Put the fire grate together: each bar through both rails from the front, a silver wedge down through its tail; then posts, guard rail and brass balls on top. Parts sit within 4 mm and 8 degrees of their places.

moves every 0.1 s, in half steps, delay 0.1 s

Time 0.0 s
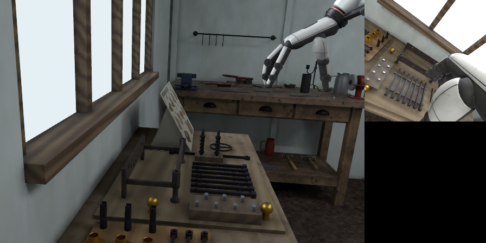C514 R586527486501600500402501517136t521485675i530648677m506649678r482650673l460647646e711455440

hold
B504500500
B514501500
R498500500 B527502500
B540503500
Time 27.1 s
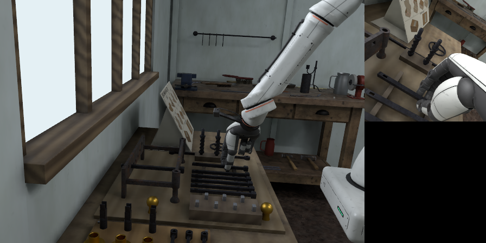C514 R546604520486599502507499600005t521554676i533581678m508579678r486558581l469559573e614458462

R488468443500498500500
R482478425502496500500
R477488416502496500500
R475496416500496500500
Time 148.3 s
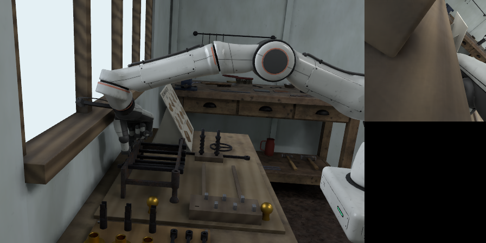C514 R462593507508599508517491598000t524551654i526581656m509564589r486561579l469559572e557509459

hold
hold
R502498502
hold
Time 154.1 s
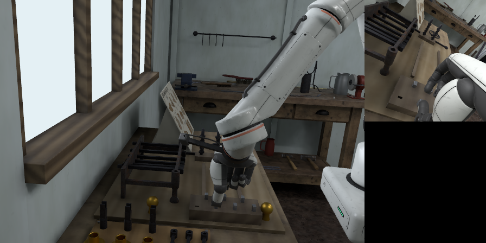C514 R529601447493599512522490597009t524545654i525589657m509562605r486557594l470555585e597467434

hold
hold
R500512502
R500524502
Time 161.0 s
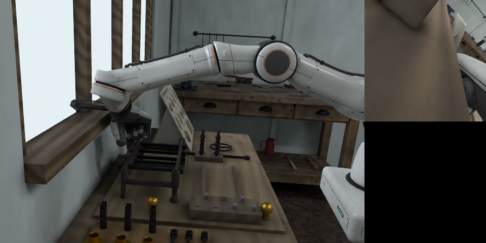C514 R462593498511599508516491598000t524551654i526580656m509563589r486560580l469559572e556510455

hold
R502498502
R500500500
R500504498
R500506498
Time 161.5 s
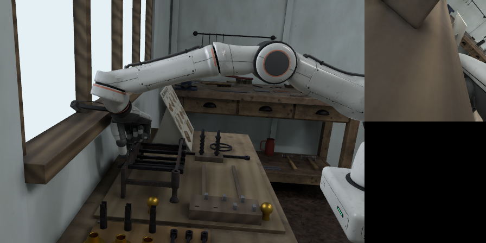C514 R462593498511599508516491598000t524551654i526580656m509563589r486560580l469559572e556510455

R500506500
R500506500
R502508500
R502508500
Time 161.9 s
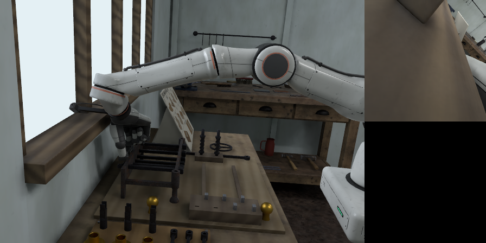C514 R462595498511599508516490598000t524551654i526580656m509563589r486560580l469559572e556512455

R500506502t502511495i502490495r500501500
Rt501504499i501496499
R502502500t500499500i500501500r500499500
Rr500499500
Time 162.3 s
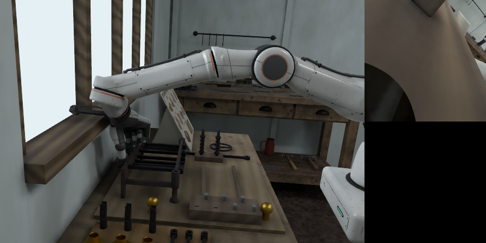C514 R461596498511599508516490598000t524551654i526580657m509563589r486560580l469559572e555513455

Rt500498500i500502500
Rt500498500i499502500
Rt500494500i499506499m500499502r500500502l500499502
Rt500495500m500499508r500497504
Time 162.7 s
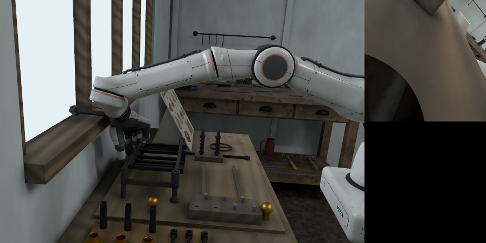C514 R461596498511599508516490598004t524548654i526583657m509563589r486559580l469559572e556512455

Rt500498500i499505500m500499508r500498508l501497507
Rm500500509l501498505
Rt501501500m500500508r500500504l502497505
Ri500502501m500499505r500500503l501498504
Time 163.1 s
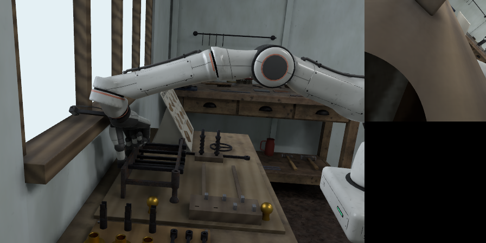C514 R461596498511599508516490598010t524544654i525589656m509562598r486557587l469556578e555513455

Rm499500503r500500503
Rm499500502r500500503l500500503
Rr500500503
R502494502i500499500m500500501r500500503l500501502
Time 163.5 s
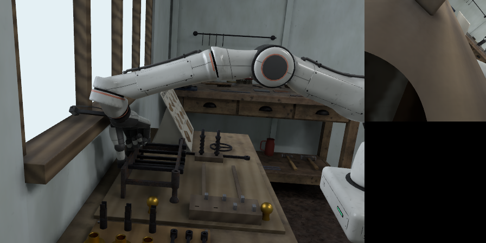C514 R461596498511599508516490598010t525545654i525590657m509562604r486557591l470554582e556512455

R502478502
R504456502
R508432497500500502500
R515418492500500504500
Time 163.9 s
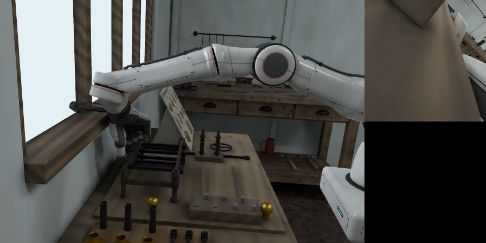C514 R462592498510599508516490598009t525545654i525590657m509561605r486557594l469555584e556511455

R528416483500502504500
R544426475500502502500
R561444464500502502500
R573462452500502504500
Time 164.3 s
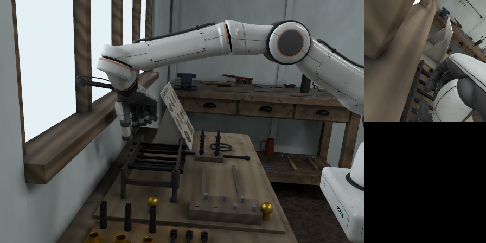C514 R467575495507599508517491598009t525545654i525590657m509561605r486557594l470555584e564496453

R587482445500502504500
R591498444500502502500
R591514442500502502500
R589522443500502502500
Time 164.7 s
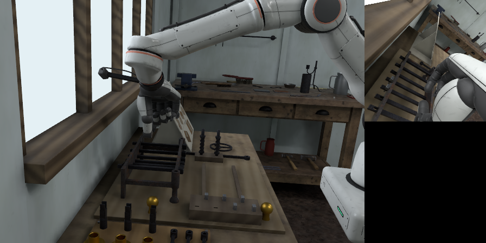C514 R484570484503600509518491598009t525545654i525590657m509561605r486557594l470555584e579477449

R591530442500502502500
R587532447500502502500
R587538445500502502500
R585542445500502502500
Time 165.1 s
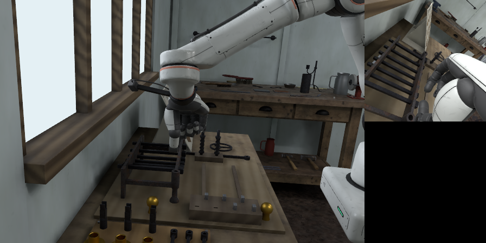C514 R503577471500600510519490598009t525545654i525590657m509561605r486557594l470555584e592468445

R583544447500502502500
R583544447498502502500
R583548447498502502500
R579548450500502502500
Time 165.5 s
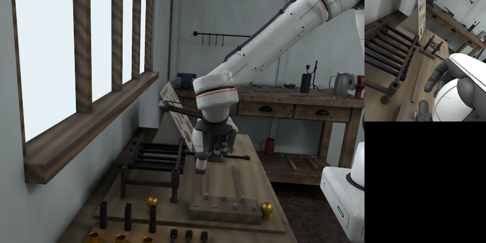C514 R521586459497599511521490597009t525545654i525590657m509561605r486557594l470555584e600464441

R576548454498502502500
R570546457498500502500
R553534466498500502500
R536524478
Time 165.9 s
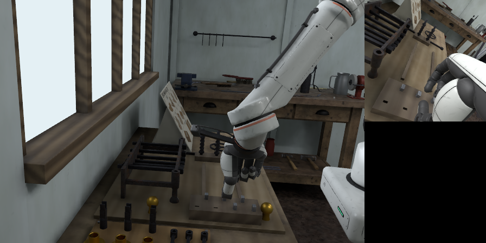C514 R537597449494599511522490597009t525545654i525589657m509561605r486557594l470555584e604463437

R517512490
hold
hold
hold
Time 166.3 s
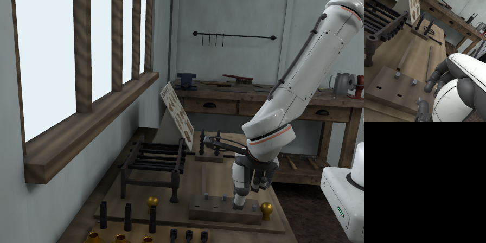C514 R542601446493599511522491597009t525545654i525589657m509561605r486557594l470555584e605463435

hold
hold
hold
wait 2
R500512502
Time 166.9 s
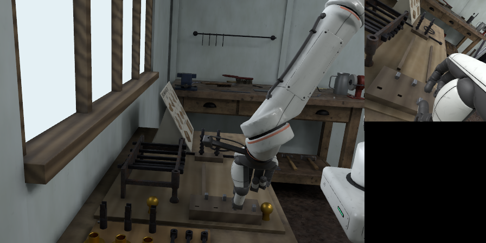C514 R541601446494599511522491597009t525545654i525589657m509561605r486557594l470555584e605463435

R500526502
R502528502
R502522500
R502512502
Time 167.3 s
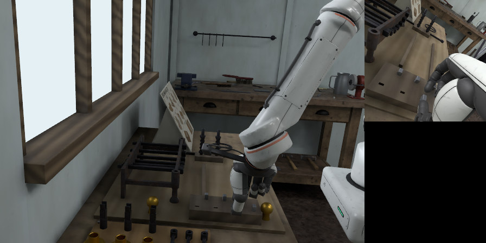C514 R541606446494599511522491597009t525545654i525589657m509561605r486557594l470555584e602465434

hold
hold
Rt500502501i500497500
Rt500504501i500495500
Rt500504500i500494499
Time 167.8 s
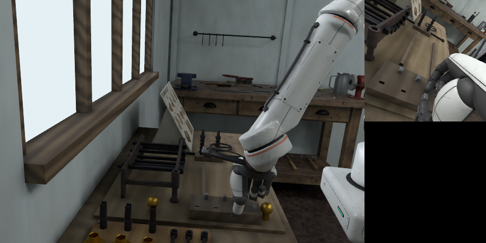C514 R541607446494599511522491597009t525545654i525589657m509561605r486557594l470555584e600465433

Rt500504500i501494500
Ri501495500
Rt500503500i501495500
Rt500501498i500497498r500500499
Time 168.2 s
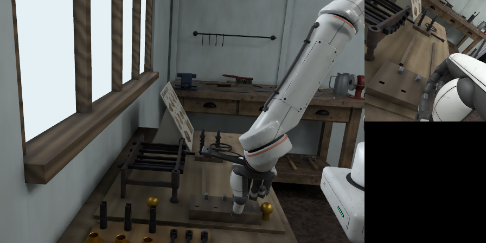C514 R541607446494599511522491597001t525550655i526582657m509561605r486557594l470555584e601465433

Rt501506496i501493495m500500497r500501496l501501497
Rt501512493i502488492m500500495r500500496l501501496
Rt501513494i502488493r500500496
Rt501514494i502487494m500500495r500500496l501501496
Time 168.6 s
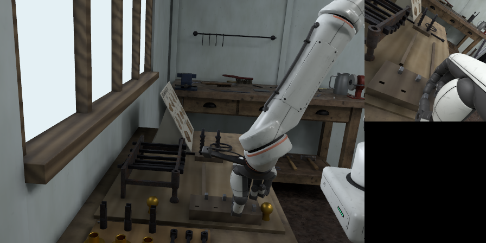C514 R541607446494599511522491597000t525551653i526581655m509562601r486557590l470556581e601465433

Rm500500496r500500496
Rm500500496r500501496l500501497
Rm500500496r500501496l500501497
Rm500500496r499501496l500501497
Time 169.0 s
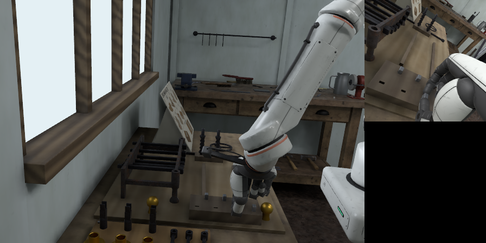C514 R541607446494599511522491597000t524551654i526580656m509562596r486558585l470558577e600465433

R500496500m500500496r499501496l500501497
R500480500m500501496l500501497
R502462502r500502498
R502448504500500502500
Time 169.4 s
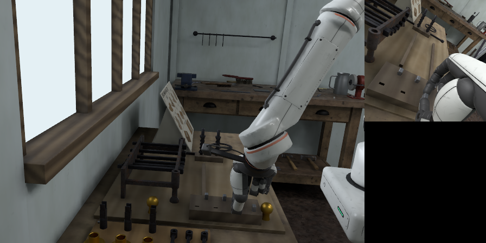C514 R541604446494599511522491597000t524551654i526581656m509562590r486559581l469559573e601465434

R498440504t502513494m500501499r500502499
R491424511500500502500
R484412520500500504500
R471408531501502506500
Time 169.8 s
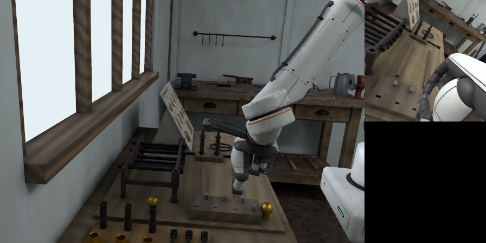C514 R540589447492599510522492597000t525551654i526580656m509564589r486561580l469559572e610460438

R456418543
R445434552502500504500
R438446561503500506500
R430458566503500506500
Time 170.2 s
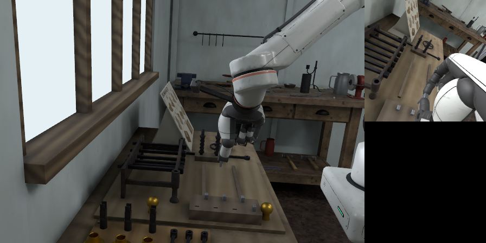C514 R530573456489599510522492597000t525551654i526580656m509564589r486561580l469559572e617457444

R427470570503500506500
R427480570503500506500
R425486572503500508500
R425494572501500508500
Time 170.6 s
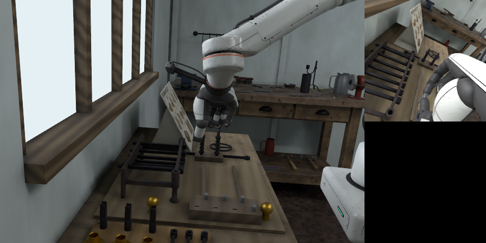C514 R513567471486598511523493597000t525551654i526580656m509564589r486561580l469559572e611459447

R427500570501500508500
R427504570503500508500
R425508572503500508500
R425514572
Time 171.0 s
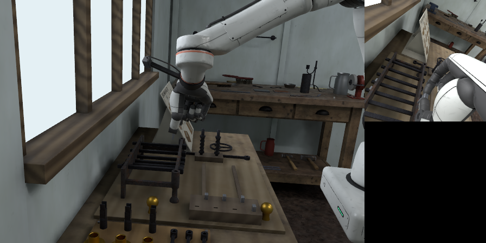C514 R497567486482598511523493597000t525551654i526580656m509564589r486561580l469559572e601463450

R425518572503500508500
R427524568503500508500
R428528566501500508500
R429534568501500508500
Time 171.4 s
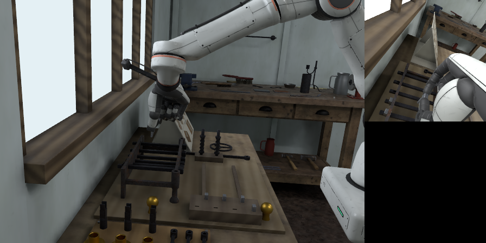C514 R480571502479597511524494597000t525551654i526580656m509564589r486561580l469559572e587471454

R434540565503498508500
R443546554503498508500
R456548543501500508500
R474544525
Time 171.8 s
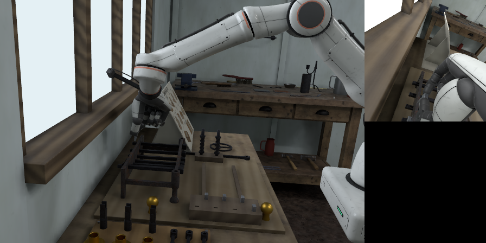C514 R466580514476596512523494597000t525551654i526580656m509564589r486561580l469559572e575482460

R489536511
R496520502
R500508500
hold
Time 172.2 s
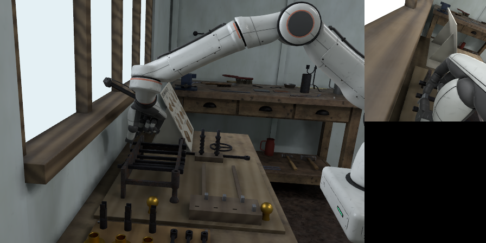C514 R463587517474596512524495597000t525551654i526580656m509564589r486561580l469559572e571487462

R502498500500500502500
R502498500
hold
R502500500500500498500
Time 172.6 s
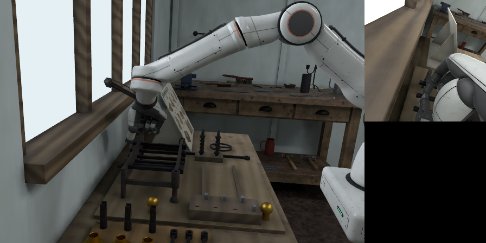C514 R463587517473596512524495597000t525551654i526580656m509564589r486561580l469559572e571487462

R500500498503498488500
R498504496503496476500
R495506494503496468500
R496508496502496466500
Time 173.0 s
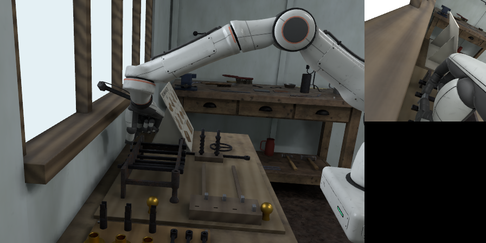C514 R463588516485598513521490597000t525551654i526580656m509564589r486561580l469559572e568491461

R496508496502496466500
R495510494503496470500
R498514496502496480500
R502516498501498490500
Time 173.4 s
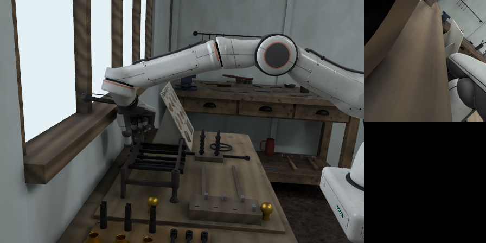C514 R463590515508599514515484598000t525551654i526580656m509564589r486561580l469559572e559506461

R502512502
R502506502
R502502504
R502502504
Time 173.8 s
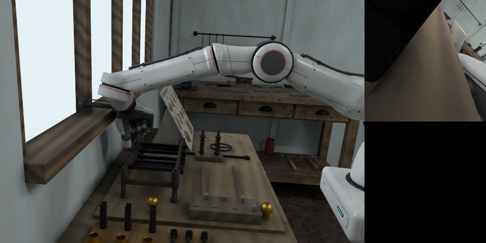C514 R463592515511598515514484598000t525551654i526580656m509564589r486561580l469559572e557510461

R503502506
hold
R502502504
hold
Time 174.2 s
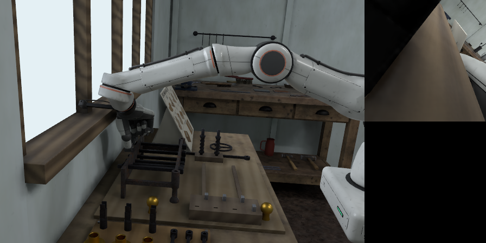C514 R463593516511598515514484598000t525551654i526580656m509564589r486561580l469559572e557511461

hold
R502498500
R500502498
R500504498
R500508500
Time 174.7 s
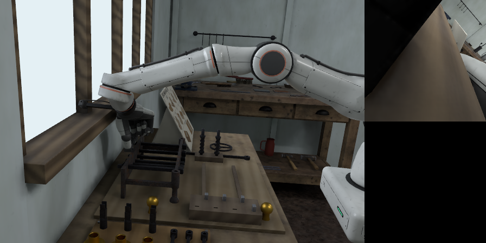C514 R463593516511598515514484598000t525551654i526580656m509564589r486561580l469559572e557511461

R500506500
R500506500
R500504500t501507497i501493497
Rt500501500i500499500
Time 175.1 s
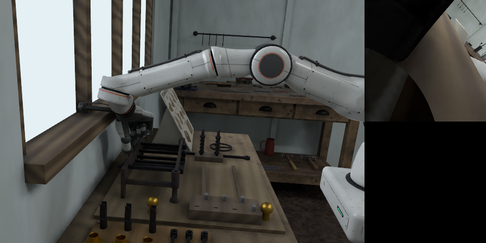C514 R463595516511598515514484598000t525551654i526580656m509564589r486561580l469559572e556512461

Rt500499500i500501500
Rt500498500i500502500
Rt500498499i500502499
Rt500497499i500502499
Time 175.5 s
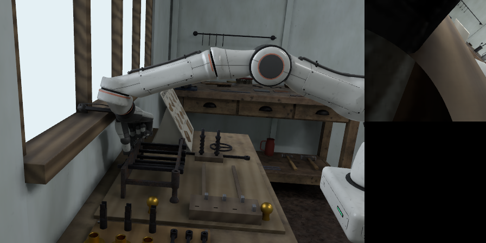C514 R462595516511598515514484598003t524549654i526582657m509564589r486561580l469559572e556513461

Rt500495500i499505500m500499506r500499502l500498504
Rt500497501m500498510r500497509
Rt500499501m500498511r500499507l501497505
Ri500501500m500500508r500499504l501498506
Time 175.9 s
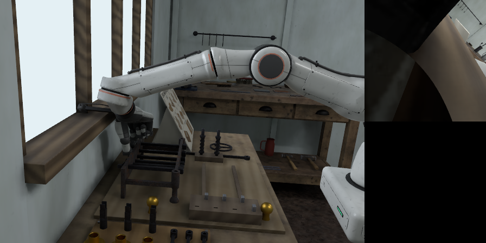C514 R462595516511598515514484598009t524544654i525587656m509562595r486559583l469557575e556513461

Rm500501506r500500503l501500505
Rm500500503l500500504
Rm500500502r500500503
Rr500500503l500500502
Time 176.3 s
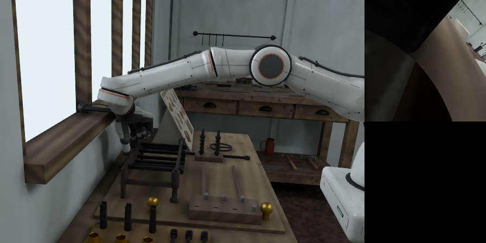C514 R462595516511598515514484598009t524545655i525588657m509562604r486558590l469556582e556512461

Rl501500502
Rm500500501r500499502
Rr500499502
R504498500
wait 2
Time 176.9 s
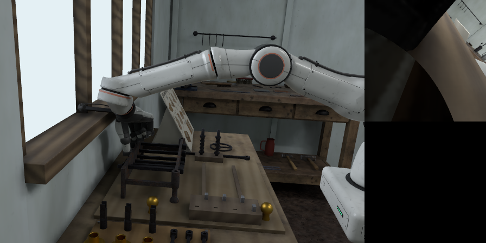C514 R463595516511598515514484598009t524545655i525588657m509561605r486557594l470556584e556512461

hold
R502478500
R504454500
R512430495500500502500
R523424486
